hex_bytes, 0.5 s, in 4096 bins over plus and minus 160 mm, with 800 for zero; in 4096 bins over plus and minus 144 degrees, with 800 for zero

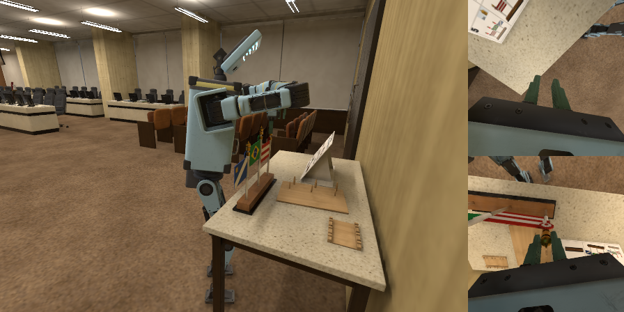R 215 247 1249, 1 100 0, 11 0 99, 20. L 350 217 1614, 0 100 0, -100 0 -9, 24. Base. Camera 568, 1 31 95, 100 -2 0

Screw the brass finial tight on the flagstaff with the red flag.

7FA80B8047FF7FCB89D88800800800800800800C8D800800800
